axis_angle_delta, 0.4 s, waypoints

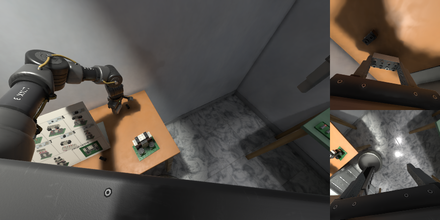R 371 -350 521, 0 0 -100, 18 -98 0, 110. L 563 365 40, 4 24 -97, -99 16 0, 62. Camera 121 7 738, 55 6 -83, 10 -99 0

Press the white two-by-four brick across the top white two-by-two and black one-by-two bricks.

right position: -0.1 0.0 0.0; rotation: 0.18 -0.41 -0.90 0.1
left position: -10.5 -10.5 7.4; rotation: 0.01 0.01 -1.00 20.4; gripper: 5.3
